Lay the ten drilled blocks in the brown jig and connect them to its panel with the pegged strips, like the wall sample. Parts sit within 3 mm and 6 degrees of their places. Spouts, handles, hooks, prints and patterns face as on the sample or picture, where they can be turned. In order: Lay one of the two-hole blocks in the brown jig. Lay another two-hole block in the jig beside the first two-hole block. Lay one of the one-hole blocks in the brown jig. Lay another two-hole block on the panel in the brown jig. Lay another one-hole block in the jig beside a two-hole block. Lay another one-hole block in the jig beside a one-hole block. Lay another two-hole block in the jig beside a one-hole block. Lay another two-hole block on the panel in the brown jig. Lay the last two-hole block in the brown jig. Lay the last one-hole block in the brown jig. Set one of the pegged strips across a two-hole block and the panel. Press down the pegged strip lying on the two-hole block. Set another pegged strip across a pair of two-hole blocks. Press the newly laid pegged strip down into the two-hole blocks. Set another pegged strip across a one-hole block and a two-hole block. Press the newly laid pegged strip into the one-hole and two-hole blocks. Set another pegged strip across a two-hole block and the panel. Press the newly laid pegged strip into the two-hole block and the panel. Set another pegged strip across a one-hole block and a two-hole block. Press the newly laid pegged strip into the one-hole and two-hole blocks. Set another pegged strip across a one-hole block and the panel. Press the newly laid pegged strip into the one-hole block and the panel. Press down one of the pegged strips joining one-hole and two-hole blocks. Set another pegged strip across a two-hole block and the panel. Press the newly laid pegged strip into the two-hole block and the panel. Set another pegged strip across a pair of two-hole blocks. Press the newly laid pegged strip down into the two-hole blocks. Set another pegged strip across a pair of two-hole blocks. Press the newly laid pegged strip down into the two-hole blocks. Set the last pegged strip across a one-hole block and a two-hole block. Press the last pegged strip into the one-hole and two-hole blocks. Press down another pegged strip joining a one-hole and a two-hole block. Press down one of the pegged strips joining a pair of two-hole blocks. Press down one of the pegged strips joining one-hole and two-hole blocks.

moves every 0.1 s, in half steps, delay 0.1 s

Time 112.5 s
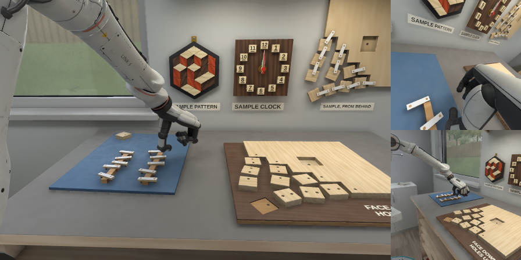C519 R478583450490599512577500564028t523532655i523601657m509562605r486557594l469555584e447476327

R419498568502488501500
R423498566502490501500
R421496568502488501500
R420498567503488500500
R420498567503488500500
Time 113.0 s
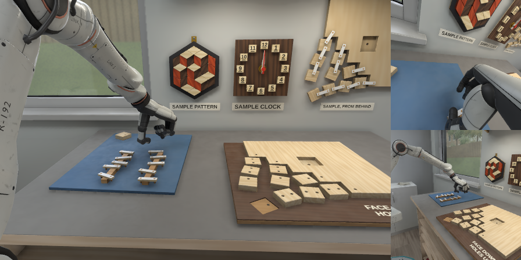C519 R458583467489599511571500571028t523532655i523601657m509562605r486557594l469555584e443483337

R421498568502488501500
R421496568502488501500
R421498568502490501500
R419498568502490501500
R423500566503488500500
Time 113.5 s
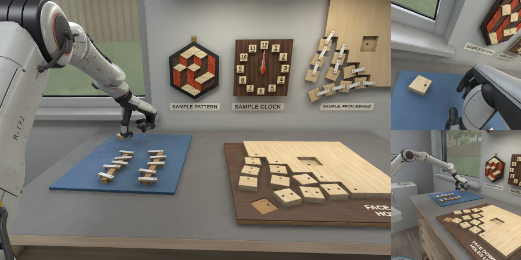C519 R434583488488599509562501578028t523532655i523601657m509562605r486557594l469555584e434499354

R429502561503490500500
R436506556503492502500
R454512540503494502500
R476516522503494500500
R490508510
